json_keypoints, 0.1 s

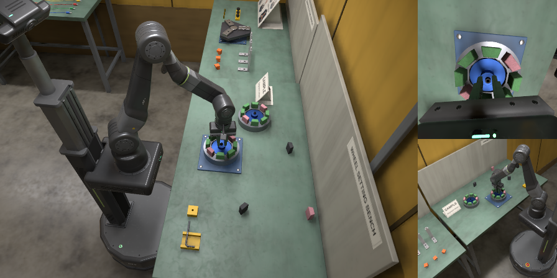R 462 103 944, 0 0 -100, -98 -19 0, 20. Base. Camera 508 -704 1949, -8 63 -77, 99 13 0
{"arm": {"points": [462.2, 102.9, 1063.8, 482.0, 106.4, 943.8, 442.7, 98.7, 943.8]}, "base": [0.0, 0.0, 0.000]}

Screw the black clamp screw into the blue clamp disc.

{"arm": {"points": [461.9, 102.8, 1063.3, 477.7, 115.2, 943.4, 446.5, 90.1, 943.3]}, "base": [-0.1, -0.1, 0.000]}
